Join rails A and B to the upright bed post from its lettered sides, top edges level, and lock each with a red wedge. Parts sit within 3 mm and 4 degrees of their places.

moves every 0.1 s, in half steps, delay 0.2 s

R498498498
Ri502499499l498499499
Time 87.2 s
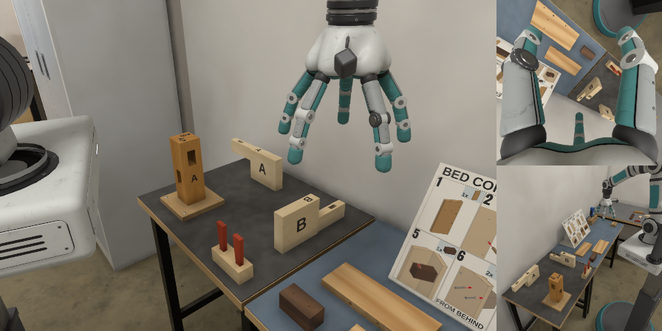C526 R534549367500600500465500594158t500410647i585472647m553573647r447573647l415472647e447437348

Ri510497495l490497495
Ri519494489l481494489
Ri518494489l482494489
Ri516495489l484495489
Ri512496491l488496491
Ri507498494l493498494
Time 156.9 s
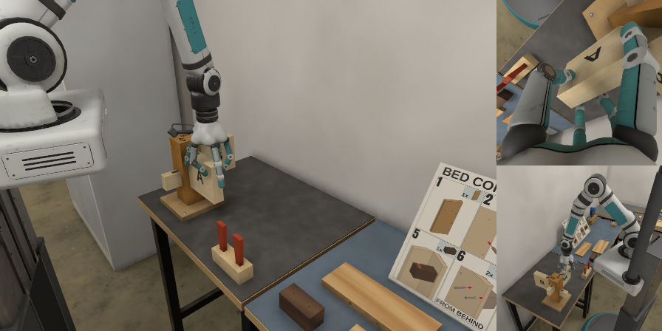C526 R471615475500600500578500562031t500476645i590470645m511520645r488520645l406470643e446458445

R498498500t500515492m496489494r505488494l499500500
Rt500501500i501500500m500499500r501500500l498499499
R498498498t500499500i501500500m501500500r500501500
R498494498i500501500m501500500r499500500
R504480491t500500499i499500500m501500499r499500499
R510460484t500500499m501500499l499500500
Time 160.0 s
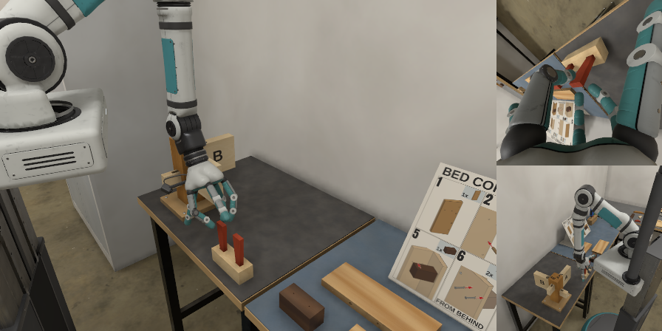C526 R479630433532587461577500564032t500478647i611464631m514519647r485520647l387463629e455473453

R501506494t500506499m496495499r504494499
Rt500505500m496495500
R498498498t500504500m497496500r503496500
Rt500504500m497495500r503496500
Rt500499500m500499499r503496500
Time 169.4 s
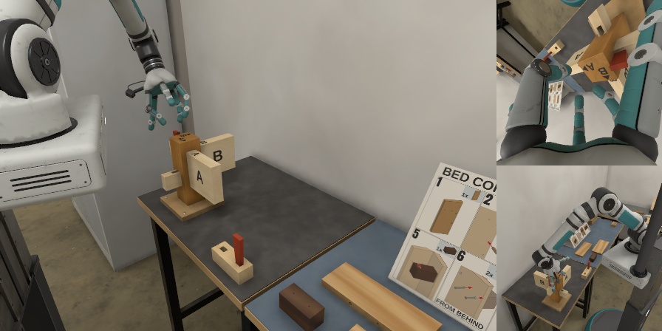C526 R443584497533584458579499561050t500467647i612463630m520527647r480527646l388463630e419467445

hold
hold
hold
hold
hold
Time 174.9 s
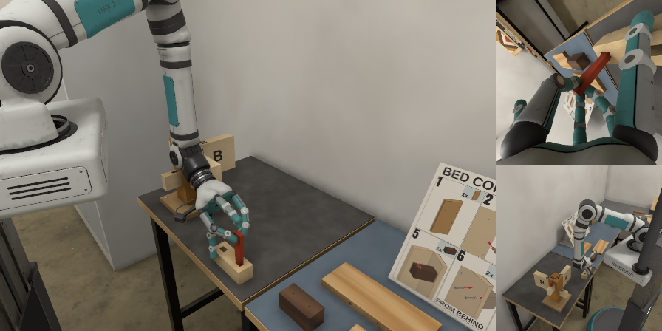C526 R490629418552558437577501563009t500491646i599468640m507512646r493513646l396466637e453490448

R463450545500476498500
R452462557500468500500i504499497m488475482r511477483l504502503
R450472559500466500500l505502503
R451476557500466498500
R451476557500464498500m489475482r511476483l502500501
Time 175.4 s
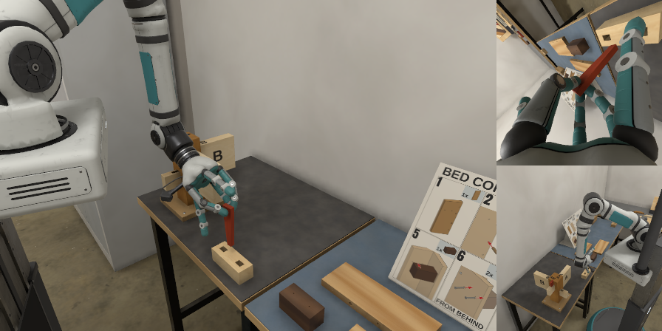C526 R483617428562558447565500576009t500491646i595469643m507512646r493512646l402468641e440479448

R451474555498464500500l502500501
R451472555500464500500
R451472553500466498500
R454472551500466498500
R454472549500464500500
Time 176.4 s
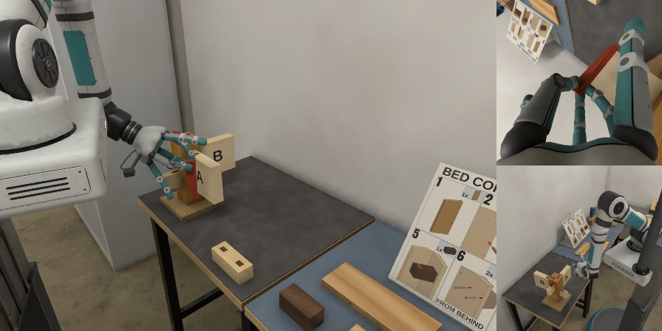C526 R456602462583555501499500600009t500491646i595469643m507512646r493512645l407470644e405466443

R458480550500464498500
R458482550500464498500
R458486550500464498500
R460490551502464498500m491474482r508476483
R462492551502466498500
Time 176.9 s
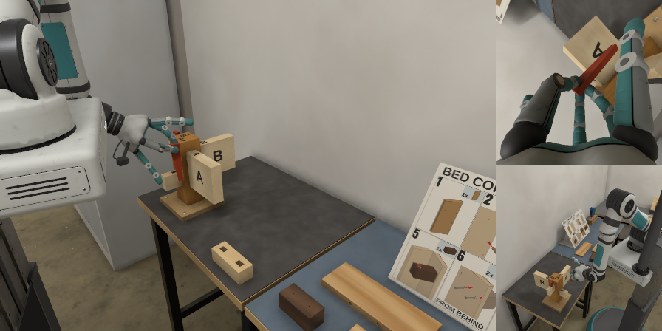C526 R444597476580554526469500595009t500491646i595469643m507512646r493512645l407470644e399463439

R466496550500468498500
R478504544500472498500
R492510537502480498500
R506514526502490500500m492474483
R513512513
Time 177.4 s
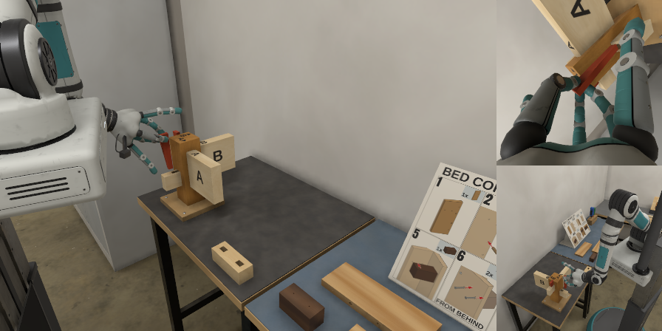C526 R434596492568552551440500580009t500490646i595469643m507512646r493512645l407470644e397464439

R511506505
Rm492474482r507476484
hold
hold
hold
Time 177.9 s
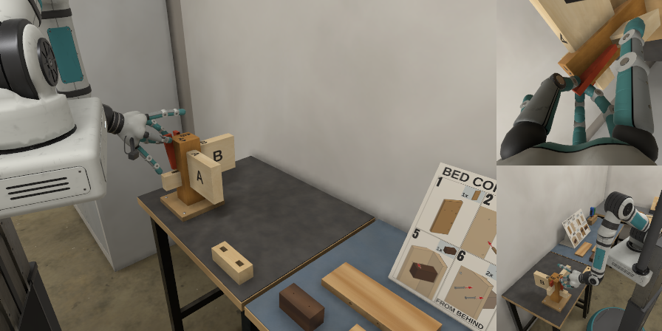C526 R436598495567552553438500578009t500490646i595469643m507512646r493512645l407470644e399466441

hold
R502498498
Rm493474483r506475484
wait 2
Rm494474483l492498494
Rl491497494
Rl490497493
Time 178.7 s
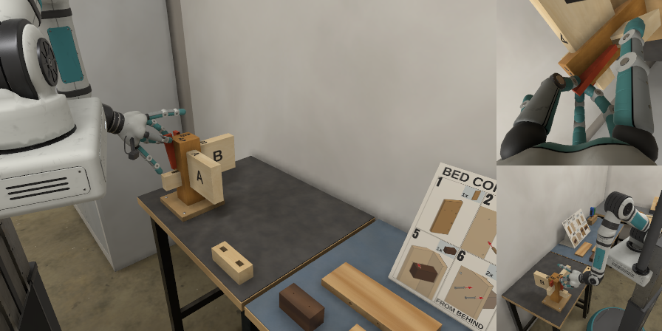C526 R436598495567552553438500578009t500490646i595469643m507511646r493512645l407470644e399466441

Rr506476484l489497491
Rl490497492
Rl491497492
hold
hold
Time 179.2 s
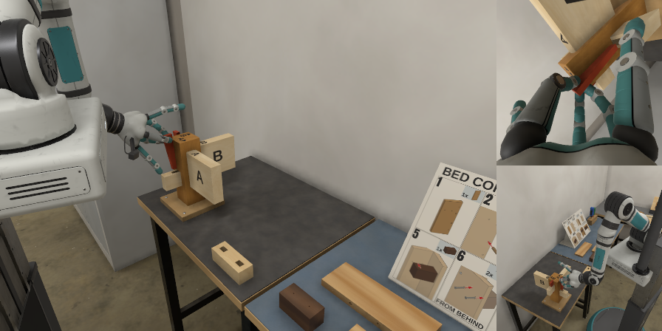C526 R436598495567552553438500578009t500490646i595469643m507511646r493512645l392465633e399466441

hold
R502508498498498500500
R504514499
R502514498
R500512498
R500512498498500502500
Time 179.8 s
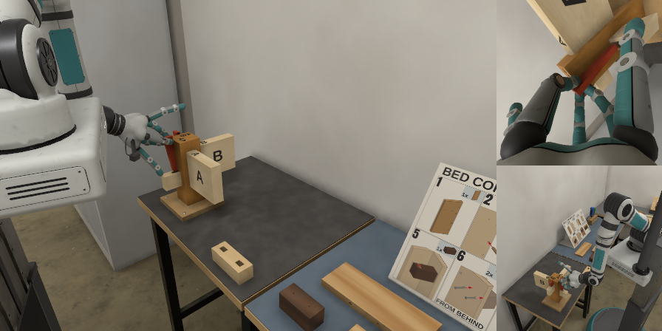C526 R436600495567552553437501578009t500490646i595469643m507511646r493512645l389464630e399467443

R502516500
R504522501500500502500
R504530499499500504500
R504536499
R502540498498500502500
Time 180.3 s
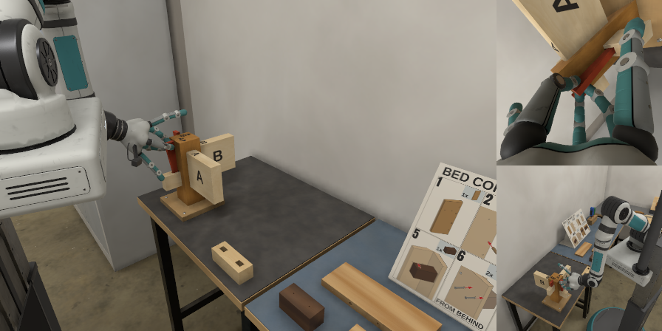C526 R437605495566553553437501578009t500490646i595469643m507511646r493512645l389464630e399471445

R502542498500500500500
R502540498502500498500
R501534496
R500526498500500498500
R502518498
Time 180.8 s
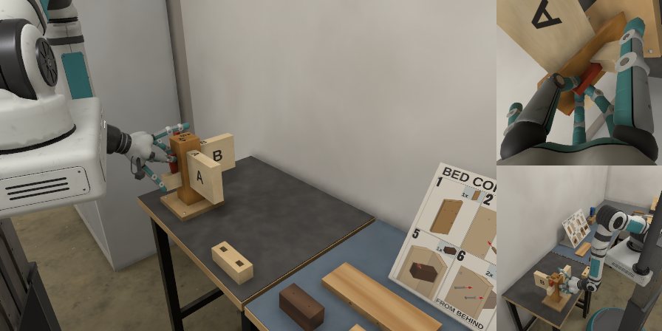C526 R437616495566554553437501578009t500490646i595469643m507511646r492511645l389464630e398482452

R502514498
R500510498
hold
R500502498500498500500
hold
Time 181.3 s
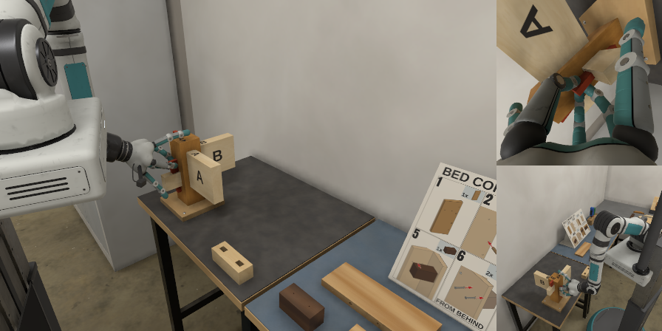C526 R437620495567553553438501578009t500490646i595469643m507511646r492511645l389464630e397486454

hold
R502498498
R502496498
R500496498
hold
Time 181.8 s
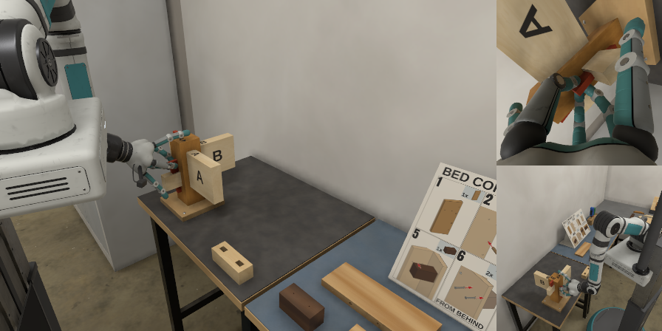C526 R437620495566553553437501578009t500490646i595469643m507511646r492511645l389464630e398486454

hold
R500494498
R500492498
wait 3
R500492498
R500490498
hold
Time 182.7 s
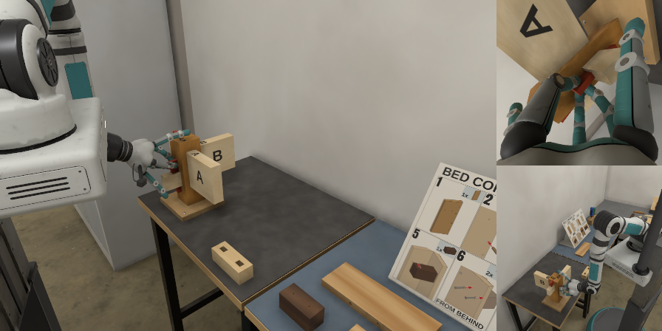C526 R437620495566553553437501578009t500490646i595469643m508511646r493511645l389464630e398485453

hold
hold
hold
R500502498
R500506498
R500506498500500500500
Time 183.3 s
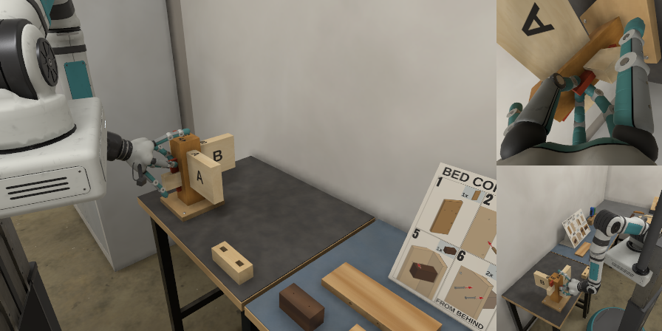C526 R437619495566553553437501578009t500490646i595469643m508511646r493511645l389464630e398484453

hold
hold
R501506496
hold
hold
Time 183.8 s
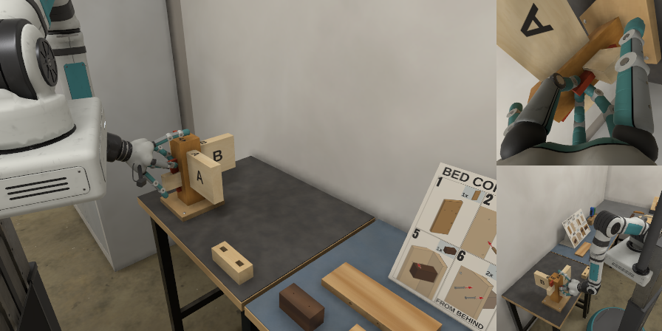C526 R437620496567552553437501578009t500490646i595469643m507511646r492511645l389464630e397485453

hold
R502500498
R502496498
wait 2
R500500498t500523484i501500500m492482488r508484489
Rt500508496m498493497r502493497l499500500
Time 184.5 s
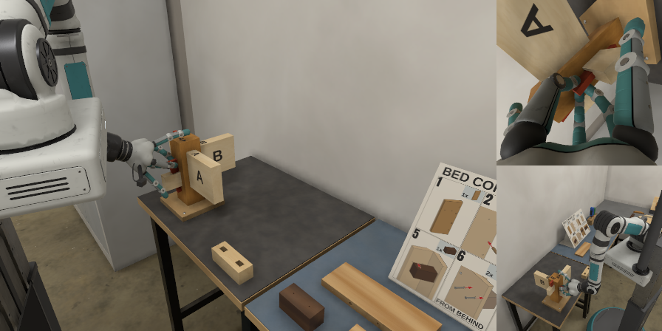C526 R437620495566553553437501578009t500490646i595469643m507511646r493511645l389464630e398485453

Rt500499500m501500500r499500500l500501500
R500498498m501500500r499500500l501500500
R492490490t500500499i499500500m501500499r499500499
R482478482t500500499i499500501m501500499r499500499
R468466470t500497499i502499499m502502499r498502499l498499499
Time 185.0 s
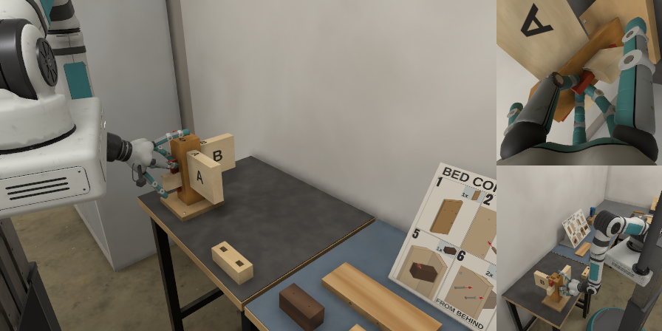C526 R437619495566553553437501578013t500487647i596470643m508513647r492513646l390465630e397485453

R457460462t500491499i508497495m505505500r495506500
R444470455t500488500i512496491m506508501r493509501l499500500
R439484452t500488501i509497493m507509501r492510502l499500500
R448492456t500490500m507509500r493509501
R462496467i509497492m504505500l498500499
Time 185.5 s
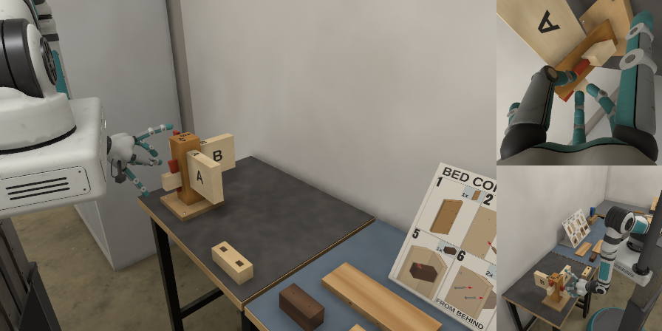C526 R425611486566553553437501578029t500478646i602467638m513518646r487519646l389464630e388477446

R482500482i509497492r498502500
R495500493t500499500
Rr501499500
Ri505498495
Ri503499498
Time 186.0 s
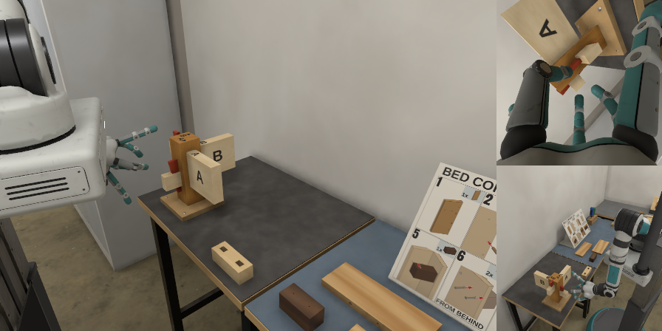C526 R418611480566553553437501578045t500470646i608465634m518524646r481525646l387464629e379476441

hold
Ri504499496
Ri503499497
hold
hold
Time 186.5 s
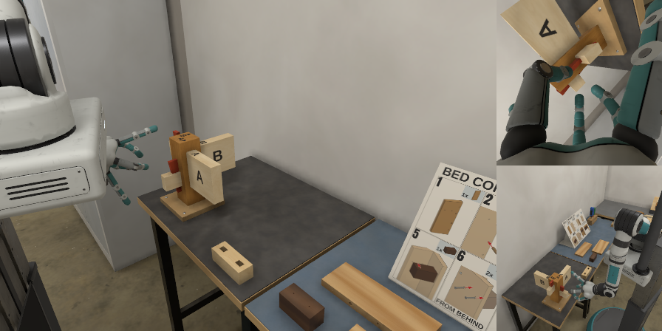C526 R418611480566553553437501578045t500470646i611464630m518524646r482525646l387464629e379476441

hold
hold
hold
hold
hold
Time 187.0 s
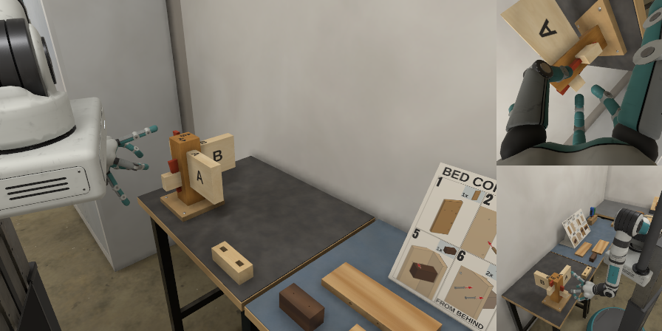C526 R418611480566553553437501578045t500470646i613464629m518524646r482525646l387464629e379476441

hold
hold
